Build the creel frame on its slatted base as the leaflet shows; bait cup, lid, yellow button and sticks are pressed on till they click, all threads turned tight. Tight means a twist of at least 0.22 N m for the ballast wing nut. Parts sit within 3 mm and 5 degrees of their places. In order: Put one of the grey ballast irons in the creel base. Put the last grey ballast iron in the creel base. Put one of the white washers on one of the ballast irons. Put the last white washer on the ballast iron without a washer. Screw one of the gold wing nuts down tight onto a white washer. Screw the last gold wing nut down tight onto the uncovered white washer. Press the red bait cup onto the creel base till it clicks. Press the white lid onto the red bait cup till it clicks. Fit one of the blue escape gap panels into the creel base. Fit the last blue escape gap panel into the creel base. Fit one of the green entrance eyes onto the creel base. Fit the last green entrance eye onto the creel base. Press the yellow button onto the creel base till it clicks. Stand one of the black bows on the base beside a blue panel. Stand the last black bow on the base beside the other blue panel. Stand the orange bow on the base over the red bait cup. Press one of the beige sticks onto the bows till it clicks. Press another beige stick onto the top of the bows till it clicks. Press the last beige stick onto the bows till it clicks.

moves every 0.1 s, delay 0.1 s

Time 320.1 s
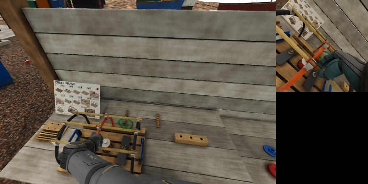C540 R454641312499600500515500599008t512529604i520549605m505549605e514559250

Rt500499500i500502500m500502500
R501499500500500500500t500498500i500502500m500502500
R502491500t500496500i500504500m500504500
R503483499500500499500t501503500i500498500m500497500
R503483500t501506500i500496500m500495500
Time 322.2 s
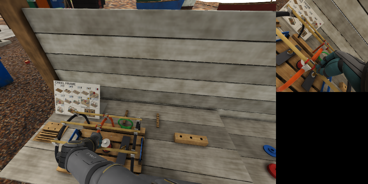C540 R454639312500600500515500599000t513536604i520542604m505542604e515559251

R503478497i499499500m500497500
R510470493t500497500i501506501m501505501
R517467488t500481501i502518502m501521502
R526467481t500471501i502524501m501530501
R532469477t500473500i500525500m500526500
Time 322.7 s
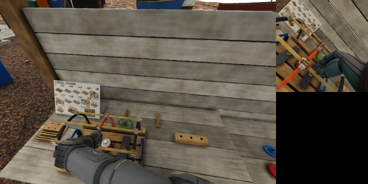C540 R458629309500600500515500599022t513523605i522557606m506558607e525555253

R534472475i498516499
R534474475
R530478478
R525482482
R517488489
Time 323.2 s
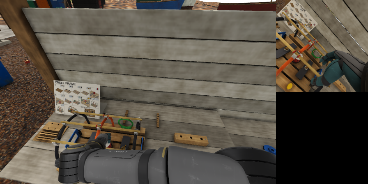C540 R470619299499600500515500599054t513506605i520573605m506573606e544551261

R509493494e512501509
hold
hold
hold
hold
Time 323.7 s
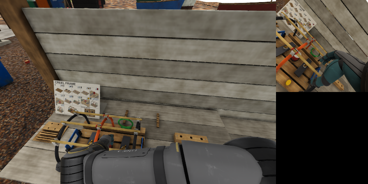C540 R472617298500600500515500599055t513506604i520573605m506573606e547552263

hold
hold
hold
hold
hold
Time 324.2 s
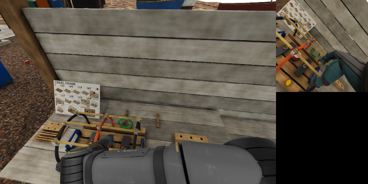C540 R472617298500600500515500599055t513506604i520573605m506573606e547552263

hold
hold
hold
hold
hold
